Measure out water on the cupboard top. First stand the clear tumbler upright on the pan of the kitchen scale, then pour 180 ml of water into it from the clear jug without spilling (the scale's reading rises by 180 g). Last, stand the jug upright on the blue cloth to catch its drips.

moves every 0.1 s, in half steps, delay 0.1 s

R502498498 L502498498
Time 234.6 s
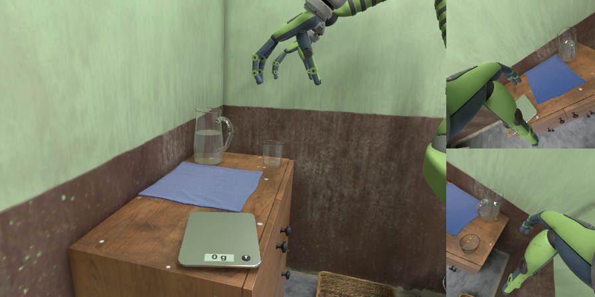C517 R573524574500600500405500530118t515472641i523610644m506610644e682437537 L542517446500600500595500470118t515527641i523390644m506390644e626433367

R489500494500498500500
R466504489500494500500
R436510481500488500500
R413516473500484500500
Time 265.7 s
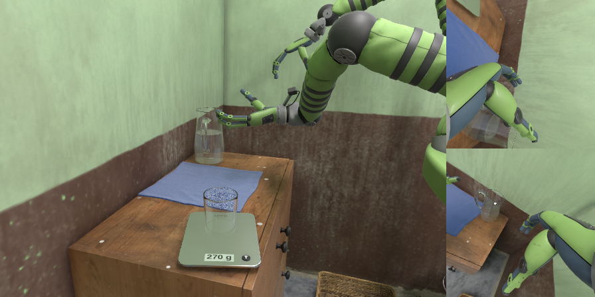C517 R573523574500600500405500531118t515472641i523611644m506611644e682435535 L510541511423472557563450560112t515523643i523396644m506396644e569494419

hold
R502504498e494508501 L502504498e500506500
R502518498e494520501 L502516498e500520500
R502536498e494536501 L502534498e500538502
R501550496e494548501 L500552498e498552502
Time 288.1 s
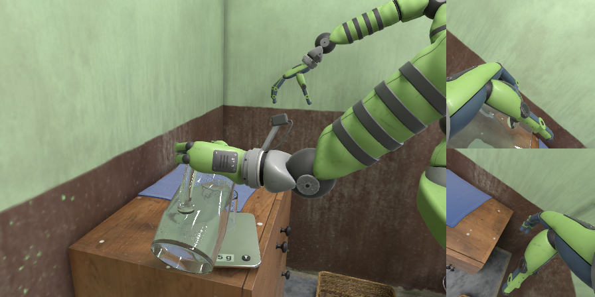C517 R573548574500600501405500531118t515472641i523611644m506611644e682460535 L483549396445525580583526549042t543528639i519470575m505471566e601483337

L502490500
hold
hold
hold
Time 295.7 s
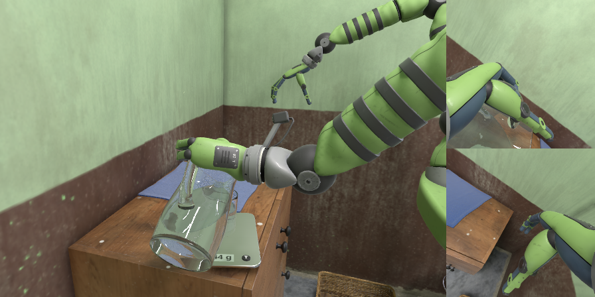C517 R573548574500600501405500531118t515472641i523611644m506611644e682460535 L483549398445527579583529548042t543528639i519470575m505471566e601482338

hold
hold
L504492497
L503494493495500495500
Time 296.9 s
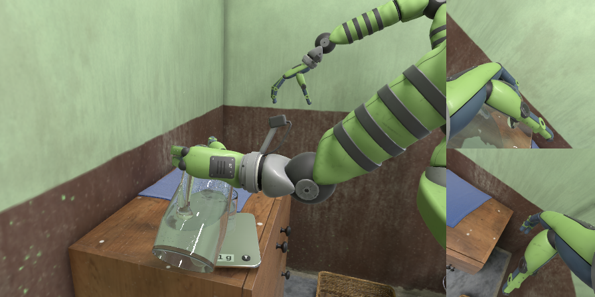C517 R573548574500600501405500531118t515472641i523611644m506611644e682460535 L482548393446516583584515552042t543528639i519470575m505471566e601484334

hold
L504492499495500497500
L504492499
hold
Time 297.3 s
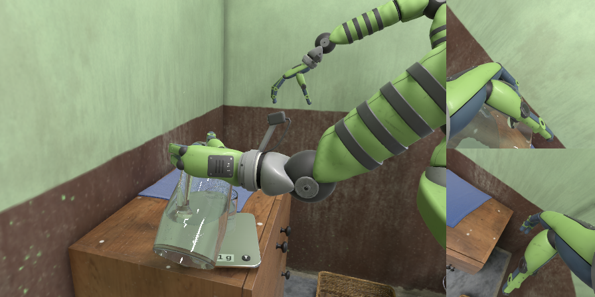C517 R573548574500600501405500531118t515472641i523611644m506611644e682460535 L482546392447513584585511552043t543528639i519470575m505471566e601484334

hold
hold
hold
hold
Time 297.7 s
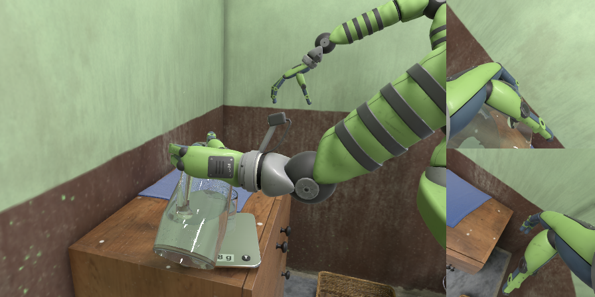C517 R573548574500600501405500531118t515472641i523611644m506611644e682460535 L482546392447513584585511552043t543528639i519470575m505471566e601484333

hold
hold
hold
L498478498499500494500
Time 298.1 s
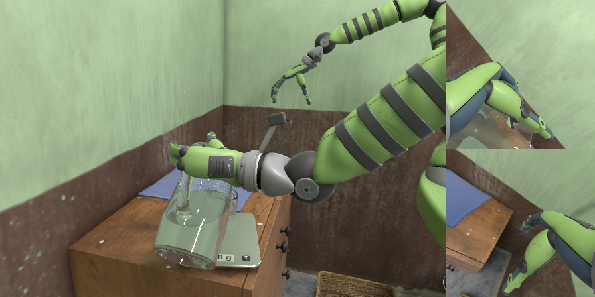C517 R573548574500600501405500531118t515472641i523611644m506611644e682460535 L482546392447513584585511552043t543528639i519470575m505471566e601484333

L491464497505502491500
L485448494510502488500
L483438493512502486500
L482426489516502485500
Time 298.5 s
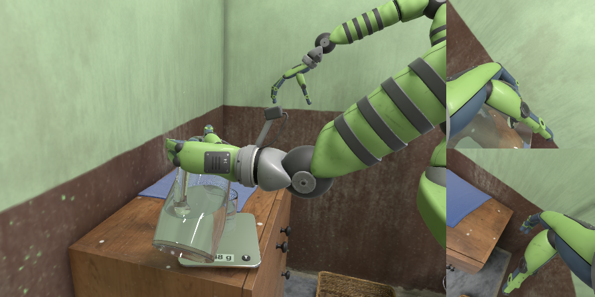C517 R573548574500600501405500531118t515472641i523611644m506611644e682460535 L480542391448510585585506552043t543528639i519470575m505471566e602484333

L484416486520502485500
L490408485524502484500
L493406495526500484500
L501422530520500487500
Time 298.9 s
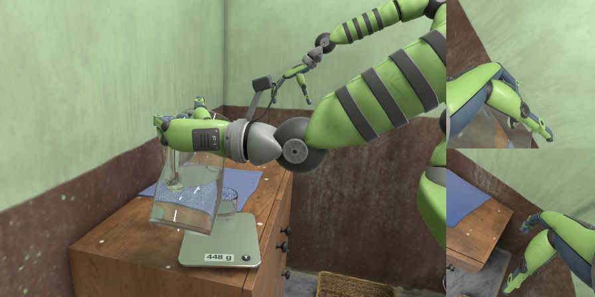C517 R573548574500600501405500531118t515472641i523611644m506611644e682460535 L477529389450500586586492550043t542528639i519470575m505471566e606481332

L509442569515500490500
L514468605
L516482619
L515490621499498494500
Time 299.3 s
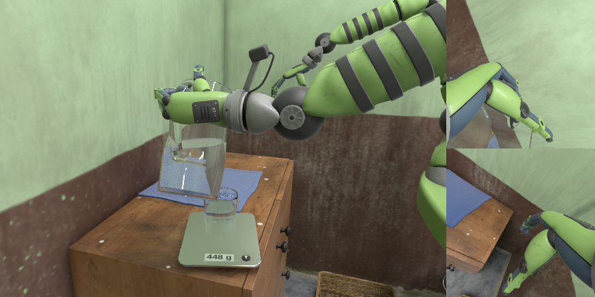C517 R573548574500600501405500531118t515472641i523611644m506611644e682460535 L477518398450492586586482548043t542528639i519470575m505471566e607478336

L514492619
L512490620501500494500
L511490622503500493500
L506492620507500491500
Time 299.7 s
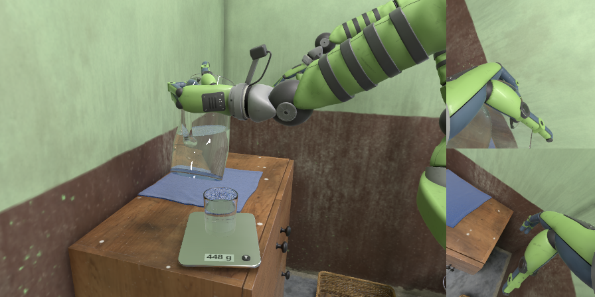C517 R573548574500600501405500531118t515472641i523611644m506611644e682460535 L479518420449491586585481548043t542528639i519470575m505471566e603476345

L502492621509500491500
L498492620511500490500
L496494620513500490500
L494502618514498488500
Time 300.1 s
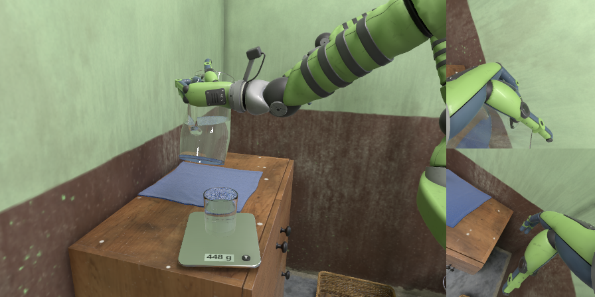C517 R573548574500600501405500531118t515472641i523611644m506611644e682460535 L479517441450486585585476547043t542528639i519470575m505471566e595478354

L494510618514498488500
L491524615515498490500
L491536611515500490500
L489552601517500489500
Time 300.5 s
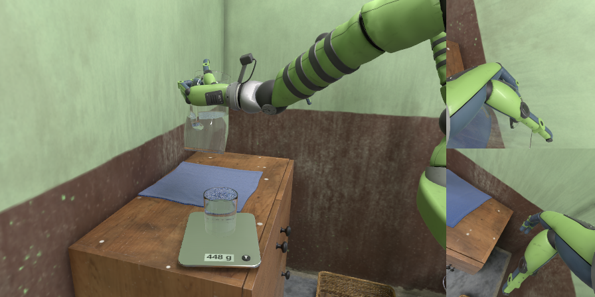C517 R573548574500600501405500531118t515472641i523611644m506611644e682460535 L477520463448480583584469544043t541528639i519470575m505471566e585484365

L488564593518500487500
L485576575520500487500
L484582557522500486500
L486580541522498486500
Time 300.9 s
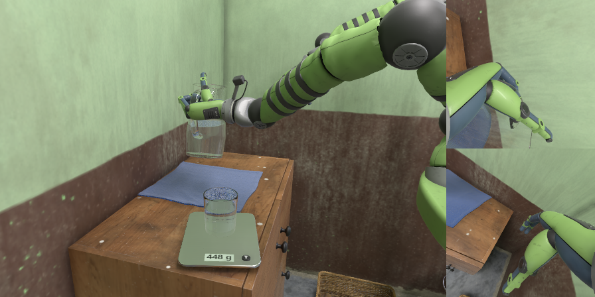C517 R573548574500600501405500531118t515472641i523611644m506611644e682460535 L475532480448473581583461540043t541528639i519470575m505471566e573496377

L486572530522498486500
L489558522518500487500m501499502
L493544517517500489500t489495503m501498504
L495522509m501498504
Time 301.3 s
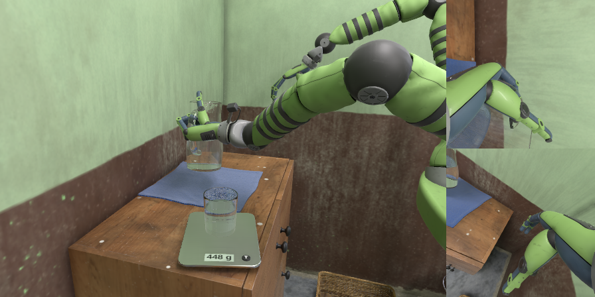C517 R573548574500600500405500531118t515472641i523611644m506611644e682460535 L472546486446466577581453535043t540528639i519470575m505470567e565510382

L501506504509500491500t489496503
Lt489497503m500501498
L502492500t489496503m499503495
L500492500505500491500
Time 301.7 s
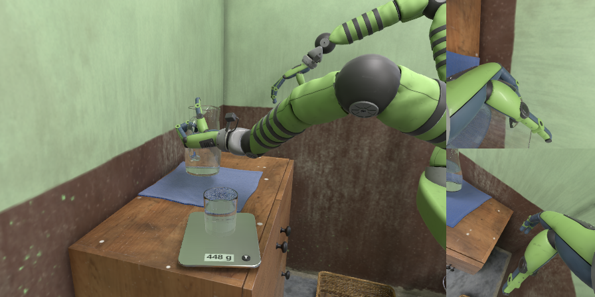C517 R573548574500600500405500531118t515472641i523611644m506611644e682460535 L471550487446463575580451533044t540528639i519470575m506468571e563514384

hold
L500492500507500493500
Lt489494503m501500499
hold
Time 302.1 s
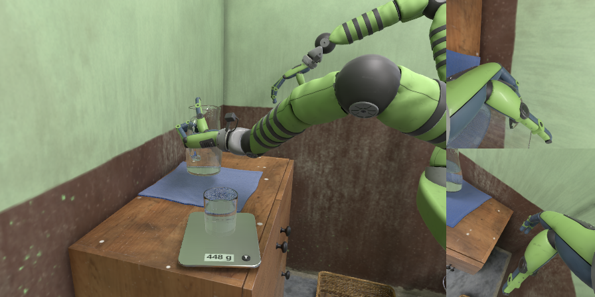C517 R573548574500600500405500531118t515472641i523611644m506611644e682460535 L471550487446463575580450533044t539529639i519470575m505470568e563514384

L502492498505500491500t489495503m502500498
L499504496507500491500t489497503
L497518494509500491500m501501497
L495532493508500489500t489496504m500502497
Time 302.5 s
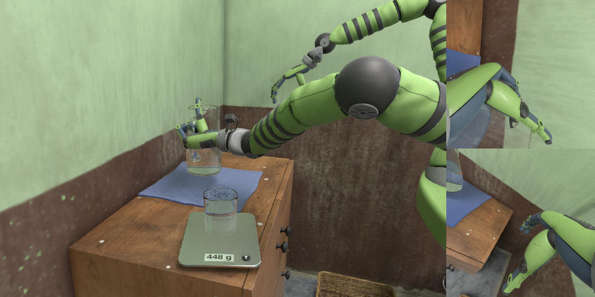C517 R573548574500600500405500531118t515472641i523611644m506611644e682460535 L471550487445462575580449532045t539530638i519470575m507469568e563515383

L495534491508500489500
L497530492
L499524496507500491500
L500518498
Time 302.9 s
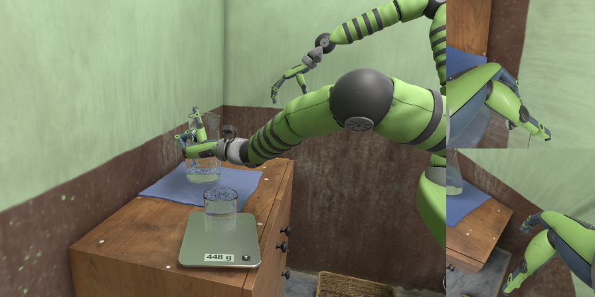C517 R573548574500600500405500531118t515472641i523611644m506611644e682460535 L470558486445461574579446530041t539527640i518471574m506470567e561520383

L500514500
hold
L502498500
hold
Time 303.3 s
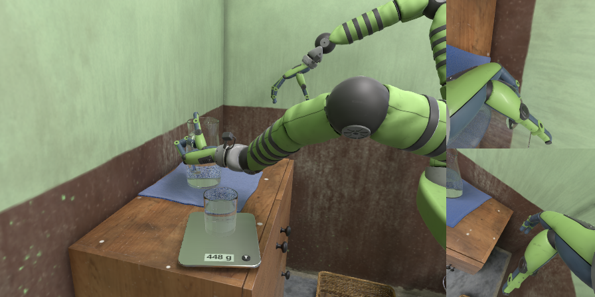C517 R573548574500600500405500531118t515472641i523611644m506611644e682460535 L470561485444460573578445530045t539530638i518471574m506470567e560523383

hold
hold
Lt516501496i499500509m499500511
Lt517496498i499498511m498500511
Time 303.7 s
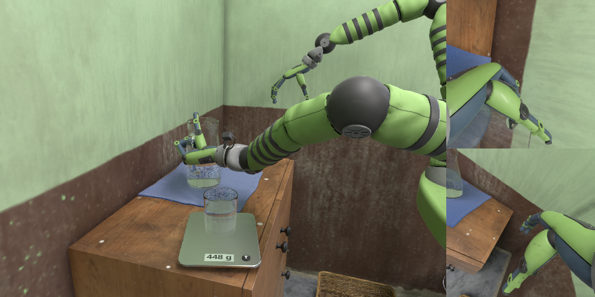C517 R573548574500600500405500531118t515472641i523611644m506611644e682460535 L470561485444461573578445530045t539530638i518471574m506470567e560523383

Lt517495498i501498511m499500511
Lt516496496i503497511m500498511
Lt516498495i503496511m501497512
Lt516499494i502495511m500497512
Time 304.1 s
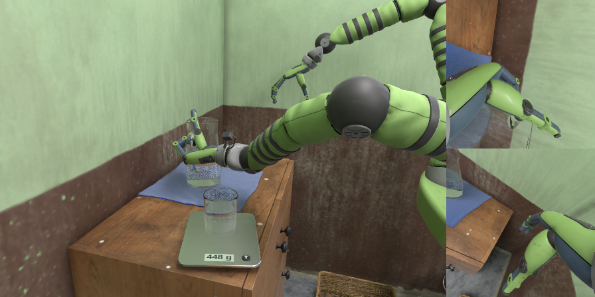C517 R573548574500600500405500531118t515472641i523611644m506611644e682460535 L470561486444460573578444529041t558526635i518470584m505470581e560523383

L501500496497500505500t515499493i502495511m500495512
Lt515499492i501494511m500494512
Lt515498492i501493511m500493512
Lt514497492i499492511m500492512
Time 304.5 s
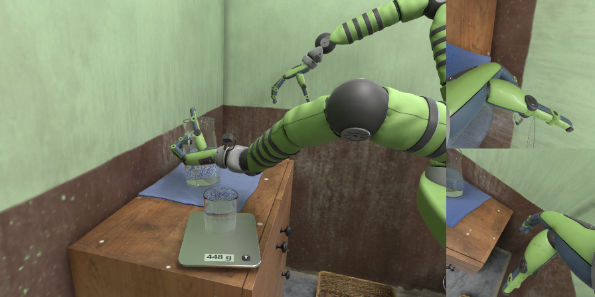C517 R573548574500600500405500531118t515472641i523611644m506611644e682460535 L470562486445459573579446529045t579525627i521465596m505464598e560524383

L502500500499500496500t514497491i499491510m500491511
Lt514496491i499490510m500490511
Lt513495491i499490510m500489510
Lt513494490i501489509m500488509
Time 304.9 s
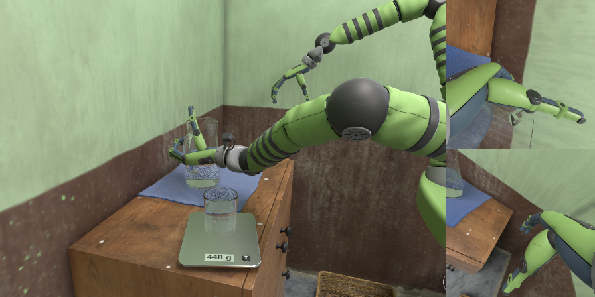C517 R573548574500600500405500531118t515472641i523611644m506611644e682460535 L470561485445460573579446530051t595522617i520458607m505453612e560524383

Lt512493490i501488509m500487509
L502500498t511493489i501487508m501486508
Lt511495489i501489507m501485508
Lt510497489i501492506m501486507
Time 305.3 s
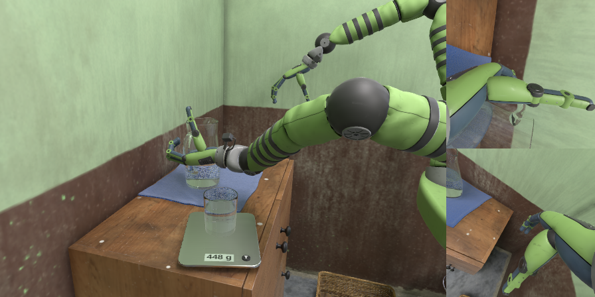C517 R573548574500600500405500531118t515472641i523611644m506611644e682460535 L470562485445460573578445530060t613513603i521441621m505437625e560524383

Li501495505m500489505
L502498498t503498496i500496505m500492505
Li500496504m500494504
Li500496504m500496504
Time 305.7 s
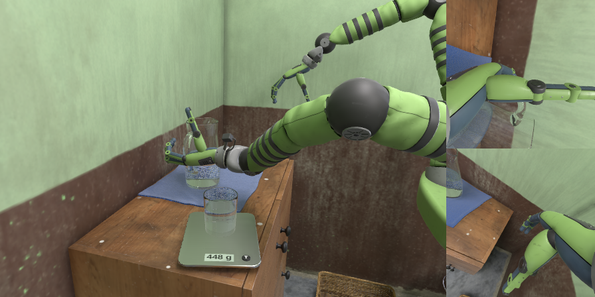C517 R573548574500600500405500531118t515472641i523611644m506611644e682460535 L470562485445460573578445530068t623510593i522433627m506422632e560524383

Lt500502499i500507503m500496504
Lt500501500i500496504m500496504
Li500494504m500495504
Li500489504m500495504
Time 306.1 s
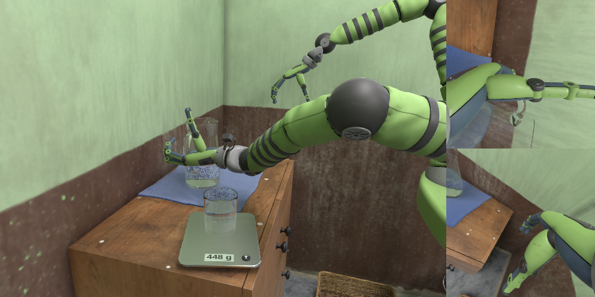C517 R573548574500600500405500531118t515472641i523611644m506611644e682460535 L470562485445460573578445530071t623510592i522433633m506415639e560524383

Lt500499501i500493504m500495504
Li500494503
Lt500498500i501495503m500498501
Lt500499500i501494503
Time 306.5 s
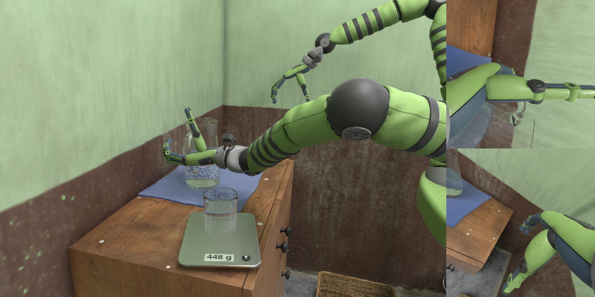C517 R573548574500600500405500531118t515472641i523611644m506611644e682460535 L470562485445460573578445530079t623508593i522421638m506409644e560524383

Li501495503
Lt500501500i500495503
Li500494502
Li500495502
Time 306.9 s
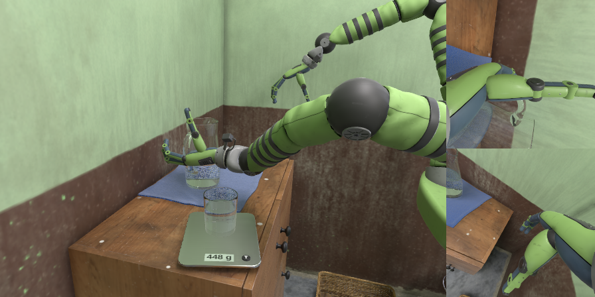C517 R573548574500600500405500531118t515472641i523611644m506611644e682460535 L470562485445460573578445530081t623508593i523414642m506408644e560524383

Lt500499500
hold
L509496491t500499500
L520496475t500501500
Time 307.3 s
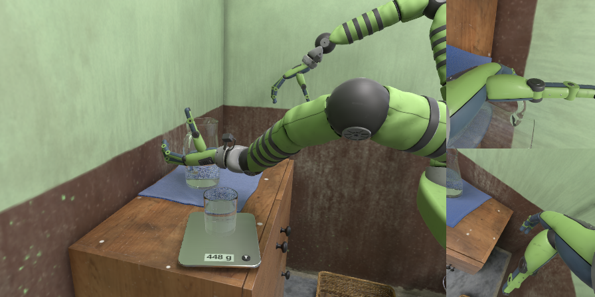C517 R573548574500600500405500531118t515472641i523611644m506611644e682460535 L470562485445460573578445530085t623508593i523408644m506408644e560524383

L533492454
L545490438
L554488429t500499500
L559488424
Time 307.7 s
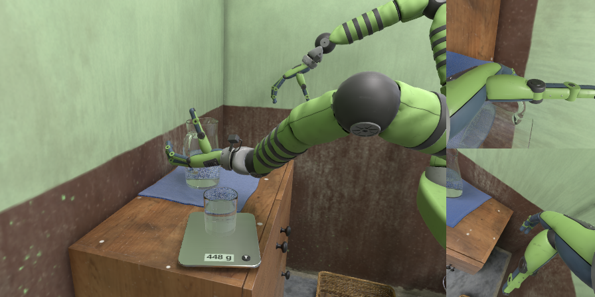C517 R573548574500600500405500531118t515472641i523611644m506611644e682460535 L474561480444460573578445530085t623509593i523408644m506408644e561520377

L561482424
L559472424t500501500
L556458431
L551446436
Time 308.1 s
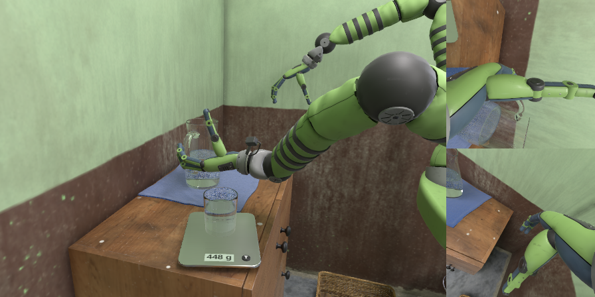C517 R573548574500600500405500531118t515472641i523611644m506611644e682460535 L485559465444461573578445530084t623508593i523408644m506408644e566512365

L548440442t500499500
L544436445
L541440451
L534450460t500501500
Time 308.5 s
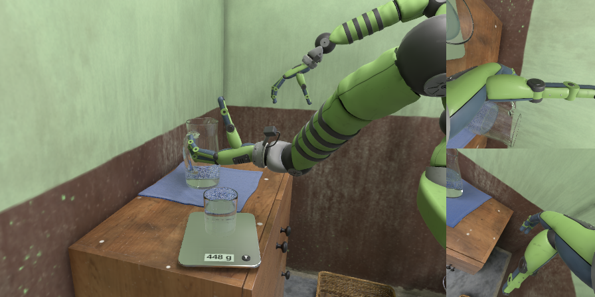C517 R573548574500600500405500531118t515472641i523611644m506611644e682460535 L494549454444460573578445530085t623508593i523408644m506408644e575500356

L524466472
hold
Lt500499500
hold
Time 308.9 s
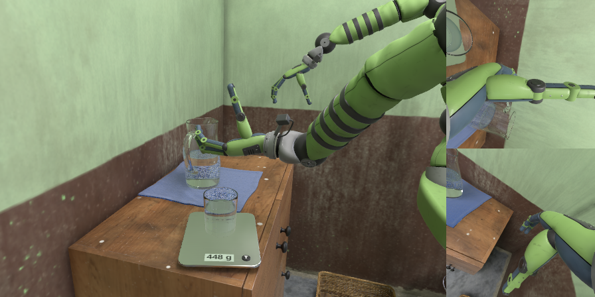C517 R573548574500600500405500531118t515472641i523611644m506611644e682460535 L498542449444460573578445530085t623509593i523408644m506408644e581493352

hold
L508472501499500496500t500501500
L515446504497500492500
L522412509496500488500
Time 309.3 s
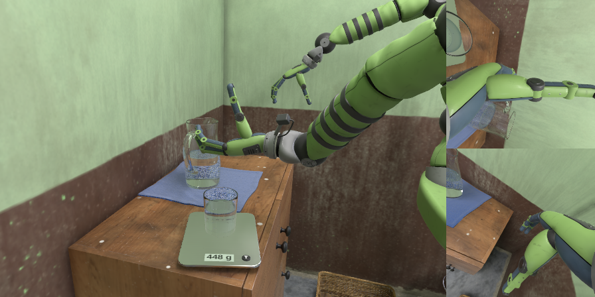C517 R573548574500600500405500531118t515472641i523611644m506611644e682460535 L498542449444461573578445530084t623507593i523408644m506408644e582492351

L526396512494500485500t500499500
L528380514493500481500t500499500
L530374514493500479500
L530374512493500479500t500501500
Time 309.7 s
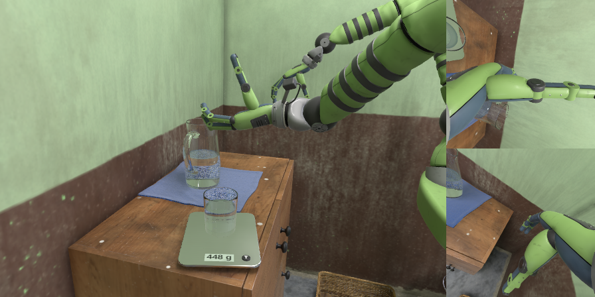C517 R573548574500600500405500531118t515472641i523611644m506611644e682460535 L502525450441468574573439532085t623508593i523408644m506408644e597477353

L528382512493500481500
L524400510496500484500
L520424509496500488500t500499500
L510456502
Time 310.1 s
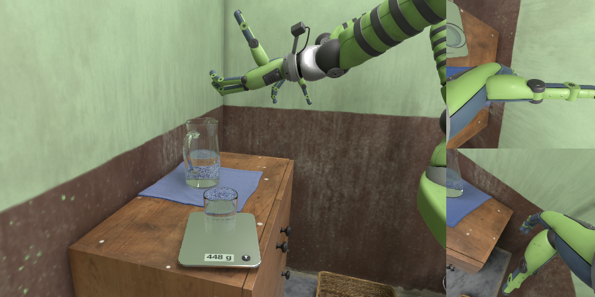C517 R573548574500600500405500531118t515472641i523611644m506611644e682460535 L506507453438478575566433534085t623509593i523409644m506408644e616464356

L506478501
Lt500501500
hold
hold
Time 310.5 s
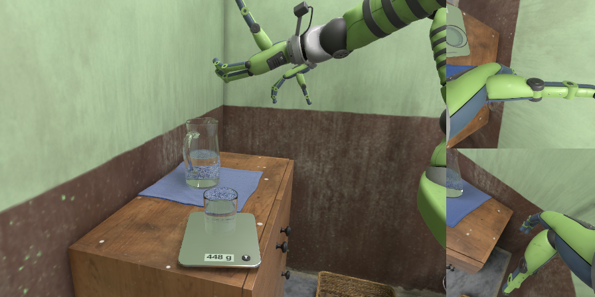C517 R573548574500600500405500531118t515472641i523611644m506611644e682460535 L508499454437481575563431535084t623508593i523409644m506408644e621462357

Lt500499500
hold
hold
Lt500501500
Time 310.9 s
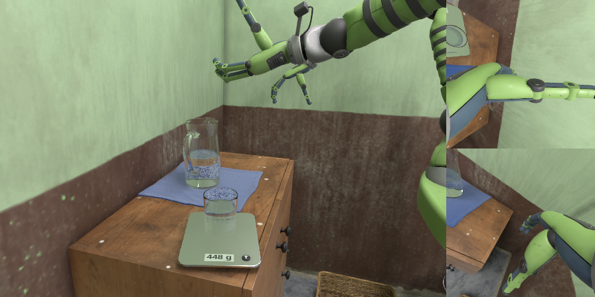C517 R573548574500600500405500531118t515472641i523611644m506611644e682460535 L508499454437481575563431535085t623508593i523409644m506408644e621462357

hold
hold
L502498498t500499500
hold
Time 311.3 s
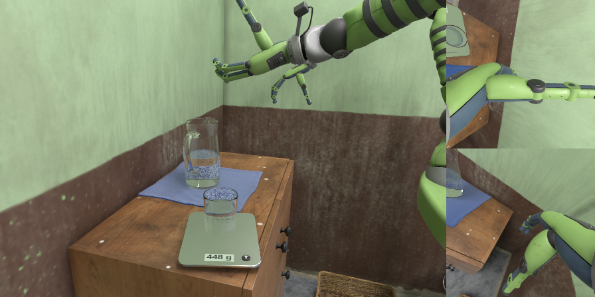C517 R573548574500600500405500531118t515472641i523611644m506611644e682460535 L508499454437481575563431535086t623509593i523409644m506408644e621462357

hold
Lt500501500
hold
hold
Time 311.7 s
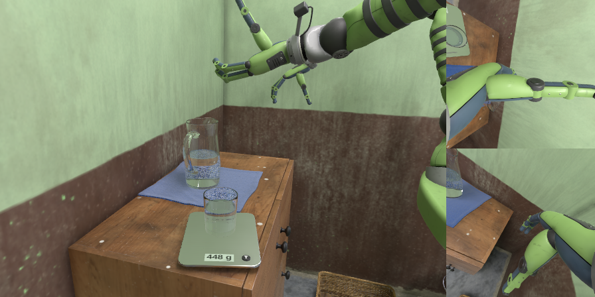C517 R573548574500600500405500531118t515472641i523611644m506611644e682460535 L508499453437481575563431535084t623508593i523409644m506408644e621462357

Lt500499500
hold
hold
Lt500501500
hold
hold
Lt500499500
hold
hold
Lt500501500
hold
hold
Lt500499500
hold
hold
Lt500501500
done
